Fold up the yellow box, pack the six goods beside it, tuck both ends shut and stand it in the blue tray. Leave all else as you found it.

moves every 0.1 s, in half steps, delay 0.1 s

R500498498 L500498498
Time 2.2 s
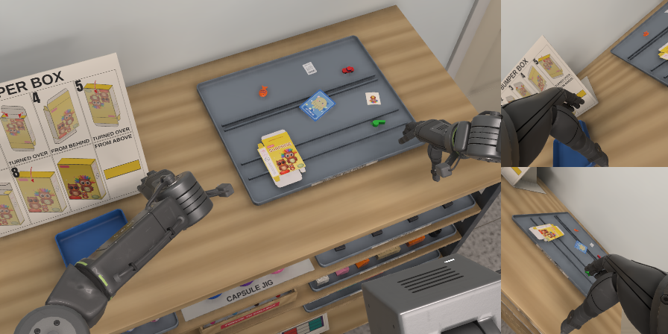C558 R590760418500600500449500586081t513490603i518589604m503590605r489590602l476588586e648674356 L472763393500600500551500414081t513510603i518411604m503410605r489410602l476412586e443707308

hold
Ri501500500r500491501l500498501
Rm501500500r500464495l502480506
Ri502500500m502500500r502446473l505455497
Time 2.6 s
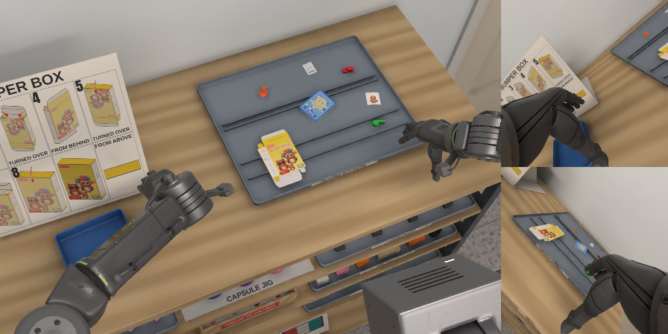C558 R590760418500600500449500586081t513490603i518589604m503590605r489577603l477582588e648674356 L472763393500600500551500414081t513510603i518411604m503410605r489410602l476412586e443707308

Rr502456456l506448473
Rl503467461
Rl502489470
Rl500500486
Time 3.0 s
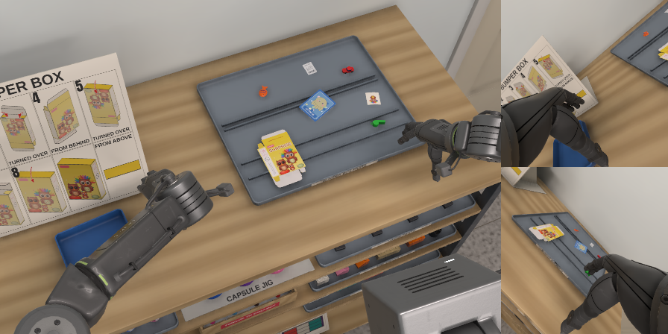C558 R590760418500600500449500586081t513490603i520589604m505590605r491533561l482532559e648674356 L472763393500600500551500414081t513510603i518411604m503410605r489410602l476412586e443707308

Rr500501496l501500495
Rl500501497
Rr500501497l500500499 Li501500500r500509501l500502501
Rl500500499 Lm501500500r500536496l502520506
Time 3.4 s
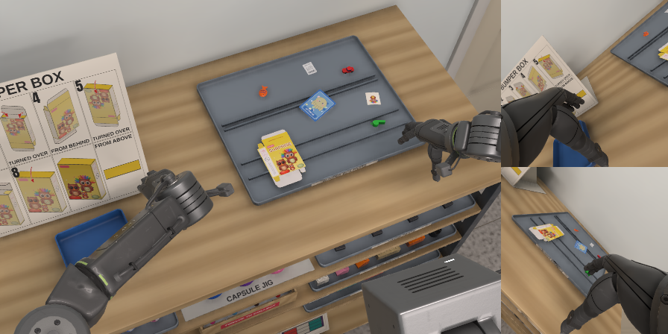C558 R590760418500600500449500586081t513489603i520589604m505590605r491534557l482533550e648674356 L472763393500600500551500414081t513510603i518411604m503410605r489410602l476412586e443707308

Li502500500m502500500r502554473l505545497
Lr502544457l506552473
Lr502521462l504533460
Ll502511468
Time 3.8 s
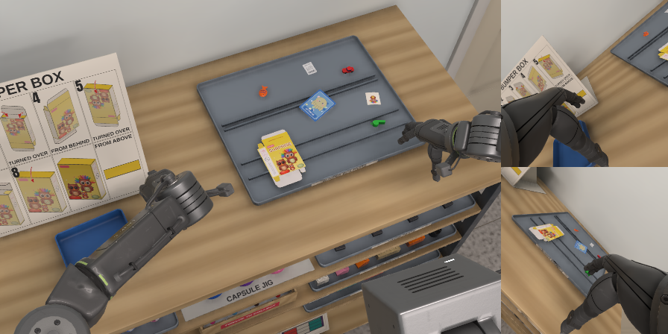C558 R590760418500600500449500586081t513489603i520589604m505590605r491534556l482532550e648674356 L472763393500600500551500414081t513510603i520411604m505410605r491467564l482468565e443707308

Ll500500488
Lr500500498l501500498
R500498498 Lr500500498l500500498
R507496504502502502500e510510500 Ll500500498
R519494516503506505500e525522497 Lr500500498
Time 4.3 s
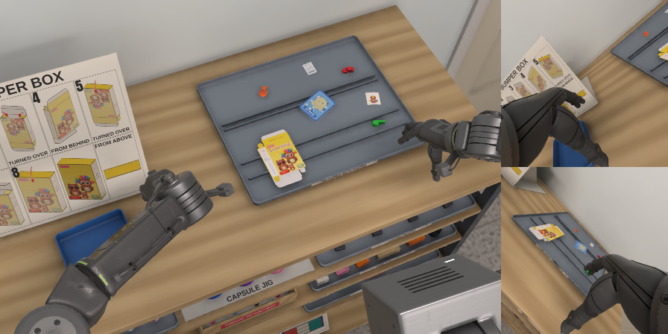C558 R590760418500600500450500586081t513489603i520589604m505590605r491534556l482532550e649674356 L472763393500600500551500414081t513511603i520411604m505410605r491467558l482468551e443707308

R535492529503510507500e542542494 Ll500499499
R548494538502512509500e555560492
R554500545500514512500e564582494 Lr500499499
R554512547497512516500e569604501
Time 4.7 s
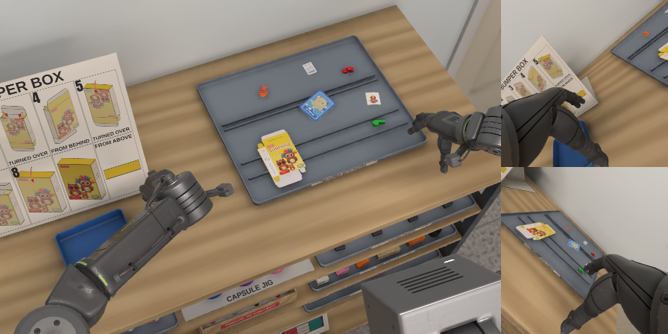C558 R596759423495600501454497589081t513489603i520589604m505590605r491534556l482532550e654680355 L472763393500600500551500414081t513511603i520411604m505410605r491467556l482467550e443707308

R544526545492506519500e565626511
R522542543487498522500e552642525
R486556538481484523500e529654547
R444560534479468524500e502658570 L498500498
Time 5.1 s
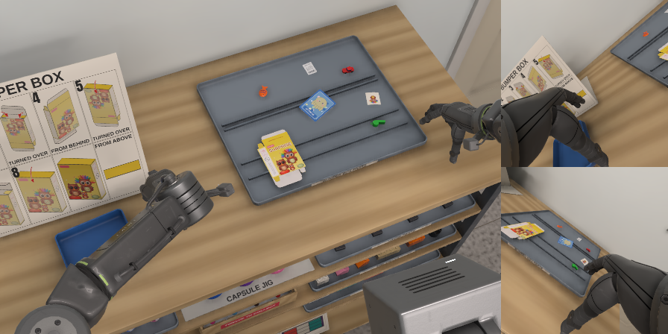C558 R602764431483599496458497591081t513489603i520589604m505590605r491534556l482532550e666699356 L472763393500600500551500414081t513511603i520411604m505410605r492466556l482467550e443707308

R401556527481452525500
R359546523485434524500e435632610 Le500500500
R331536518492422521500e399608627
R316528514499410514500e370574631
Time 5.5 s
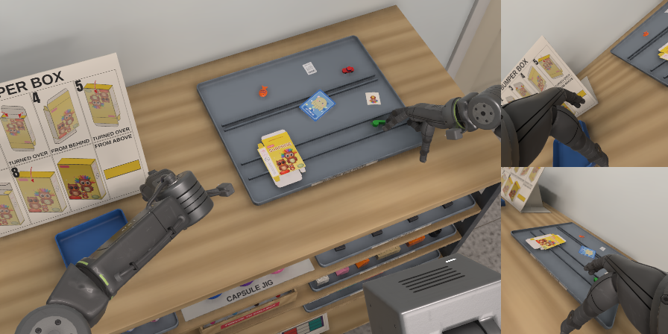C558 R581775436474593475428499570081t513489603i520589604m505590605r491534556l482532550e658730375 L472763393500600500551500414081t513511603i520411604m505410605r492466556l482467550e443707308

R316522510509408508500e348538627
R327518510516408503500e337508610
R341510511522414500500e333484591
R359496513529420498500e335466571
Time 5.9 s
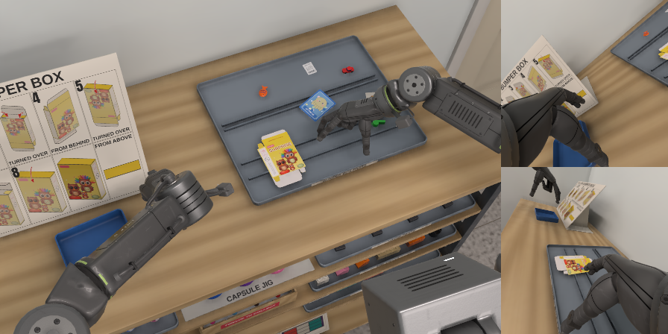C558 R554779438485593468404494528081t513489603i520589604m505590605r491534556l482532550e638735391 L472763393500600500551500414081t513511603i520411604m505410605r492466556l482467550e443707308

R377480514535426497500e343452552
R397466516537434497500e356444535
R413456515537442497500e374444520 Le502502502
R430450515533454498500e395448508
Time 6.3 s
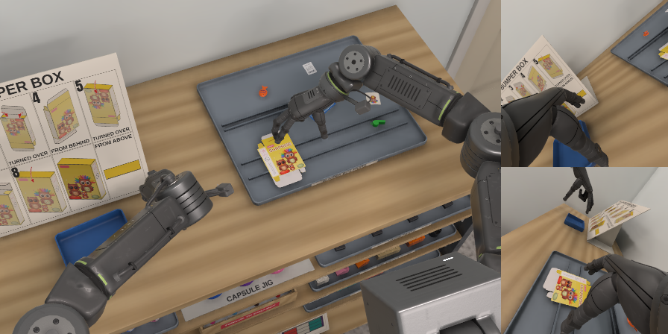C558 R534776441497598482402494484081t513489603i520589604m505590605r491534556l482532550e611728401 L472763393500600500551500414081t513511603i520411604m505410605r492466556l482467550e443707308

R447454512529464500500e416456502
R462460509522474500500e439470498
R478474506515484499500e458478496
Re476492497
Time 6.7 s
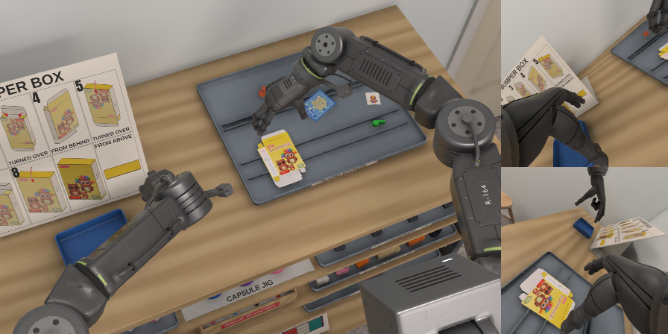C558 R524768444500600499408499461081t513489603i520589604m505590605r491534556l482532550e595719402 L472763393500600500551500414081t513511603i520411604m505410605r492466556l482467550e443707308

hold
hold
R501498496
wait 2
R501498494
R502496492
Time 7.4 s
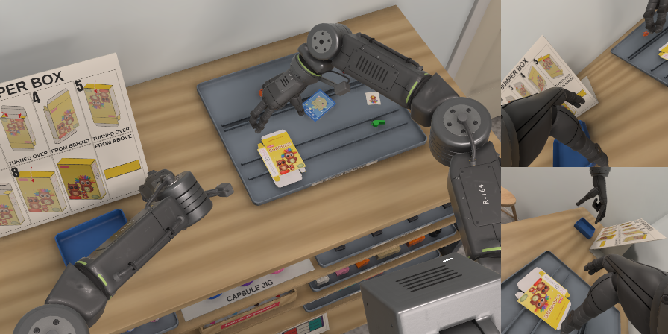C558 R524768444500600500408500461081t513489603i520589604m505590605r491534556l482532550e594718402 L472763393500600500551500414081t513511603i520411604m505410605r492466556l482467550e443707308

hold
hold
hold
hold
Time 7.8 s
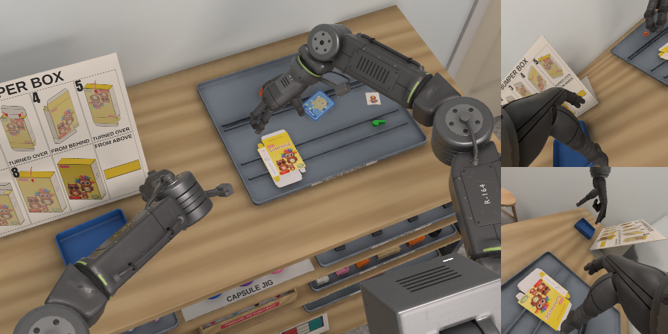C558 R524767444500600500408500461081t513489603i520589604m505590605r491534556l482532550e595718402 L472763393500600500551500414081t513511603i520411604m505410605r492466556l482467550e443707308

L498482530520502490500t500495501i500507501m500505500
L495466564541502480500
L493454588554504472500m500505500
L492450594559504471500t500497501i500501500m500501500
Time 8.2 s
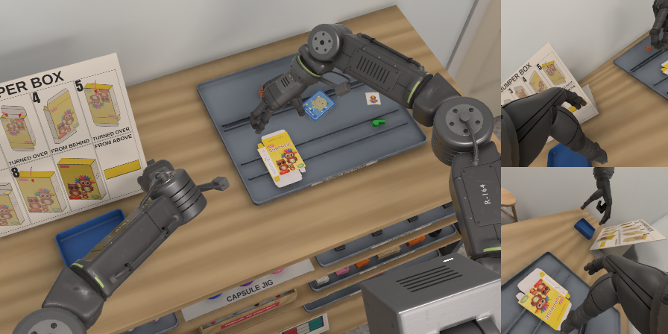C558 R524767444500600500408500461081t513489603i520589604m505590605r491534556l482532550e595718402 L472759402509598517550510414077t513506604i520418605m505415605r492466556l482467550e442710308

L488448589561508471500t500491502i500503501m500504501r500500499l500500499
L486444581561510471500t500497500i500501500m500502500l500501500e492544498
L482442572561514469500t500496500i500503500m500503500e493544496
L479440563559518471500t500490501i500506501m500506500r500500498l501500499e496550501
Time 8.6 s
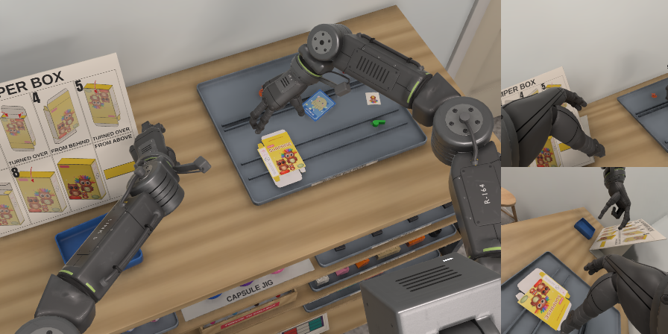C558 R524767444500600500408500461081t513489603i520589604m505590605r491534556l482532550e595718402 L470751416524586545549529418069t513500605i520420606m505418606r492466555l482467550e441716307

L478444549557524470500t500502500i500498500m500500499r500500501l501500500e495552497
L478452530552532474500t500504499m500499500r500500501
L476464509548540475500i500496499l500500501
L473476493541546478500
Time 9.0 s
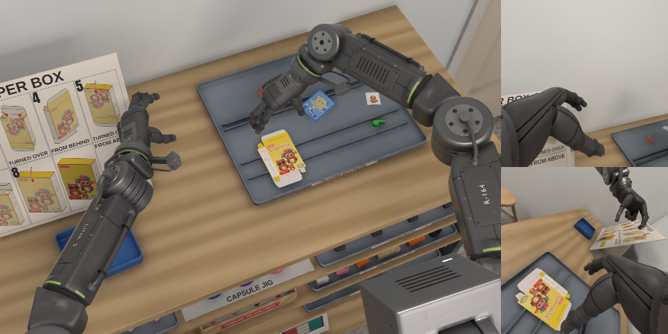C558 R524767444500600500408500461081t513489603i520589604m505590605r491534556l482532550e595718402 L467740425548560564541548423070t513501605i520419606m505419605r492466555l482467550e440723306

L471498470532550482500
L469518449519556485500t500501500
L470548427504560489500
L472566415491560492500
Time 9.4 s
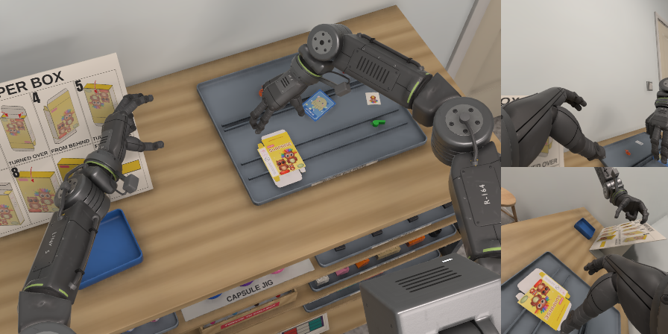C558 R524767444500600500408500461081t513489603i520589604m505590605r491534556l482532550e595718402 L463741420569546556525557422072t513503604i520419605m505419605r492466556l482467550e440719306

L481558431489544496500
hold
L501510486496510501500
hold
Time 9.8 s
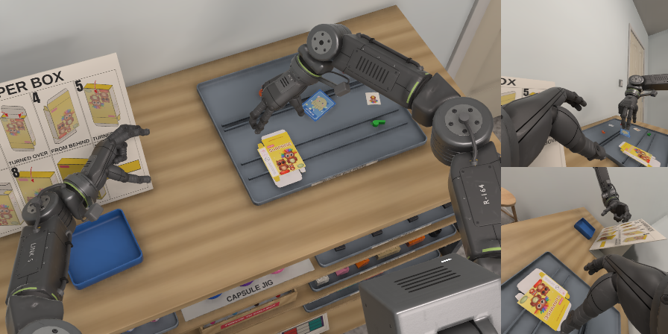C558 R524767444500600500408500461081t513489603i520589604m505590605r491534556l482532550e595718402 L460749409581546535507553415072t513503605i520419605m505419605r492466556l482467550e440718307

hold
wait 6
L503496496
hold
hold
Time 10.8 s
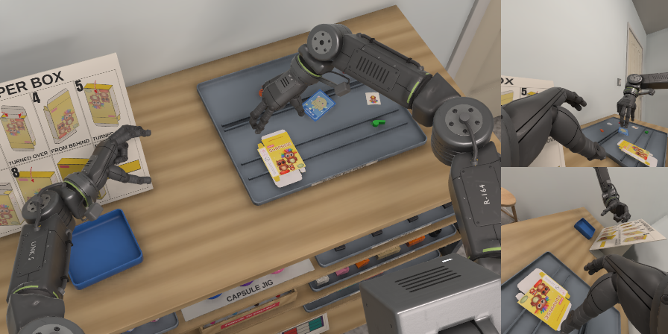C558 R524767444500600500408500461081t513489603i520589604m505590605r491534556l482532550e595718402 L460749409581547535506552415072t513503605i520419605m505419605r492466556l482467550e441718307

hold
R509538485500500502500
R516578473
R519604467499500504500
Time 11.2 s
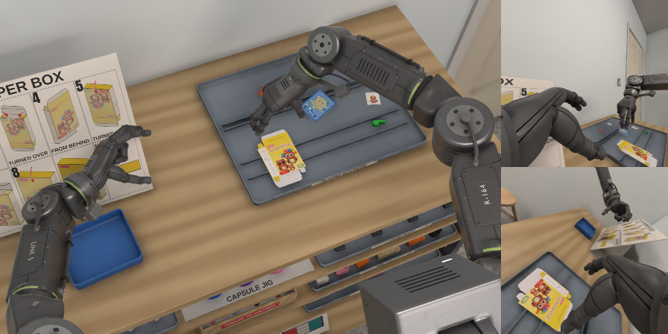C558 R524770443500600500408500461081t513489603i520589604m505590605r491534556l482532550e595718402 L460749409581547535506552415072t513503605i520419605m505419605r492466556l482467550e441718307

R516602471e524542501
R510588480
R504572489
R503546495
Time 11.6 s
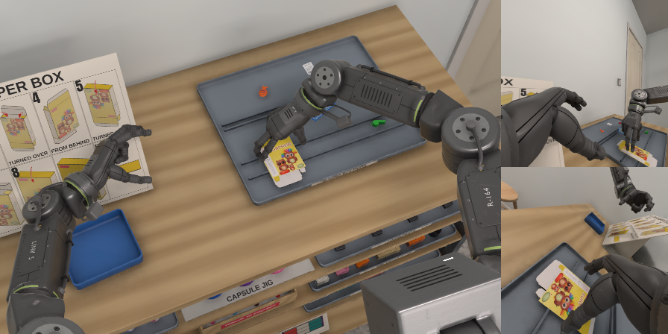C558 R527788439498600499408498461081t513489603i520589604m505590605r491534556l482532550e601725402 L461749409581547535506552415072t513503605i520419605m505419605r492466556l482467550e441718307

hold
R501504496
hold
hold
